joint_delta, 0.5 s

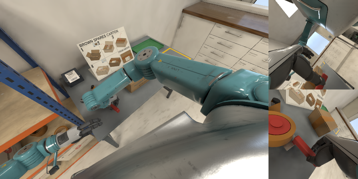R joints 78 1 -114 82 62 -93 146, 412 -47 69, -14 4 -99, 54 -83 -11, 16, tips 17 31 124, 19 62 125, 5 61 124. L joints 32 58 -73 109 -15 35 45, 303 75 161, 15 -74 -65, 8 67 -74, 86, tips 15 4 124, 21 -97 125, 4 -98 125. Torso joints 379. Base. Head -29 55. Camera 109 -34 645, 51 -28 -82, -48 -88 0

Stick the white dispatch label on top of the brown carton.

R450469490406508512445485t502525490i501485494m500493497 L500500500500500500500499t500500500i500500500m499500500 E500500
